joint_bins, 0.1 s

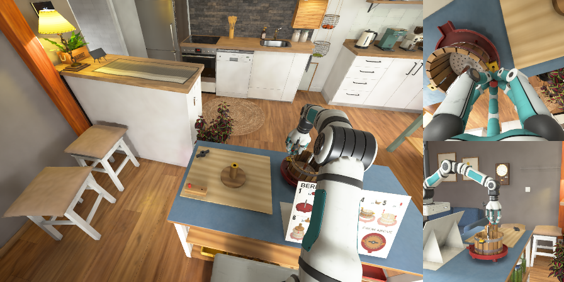R joints 10 50 65 0 65 -25, 731 -120 198, 0 0 -100, 97 25 0, 10, tips 0 -12 146, 12 -4 146, 8 11 146, -8 11 146, -12 -4 146. Torso joints 726. Base. Camera 25 201 877, 71 13 -69, 18 -98 0

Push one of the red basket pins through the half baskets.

128 129 129 128 127 129 0 128 128 128 128 128 128 128 128 128 128 128 128 128 128 128 128 128 128 128
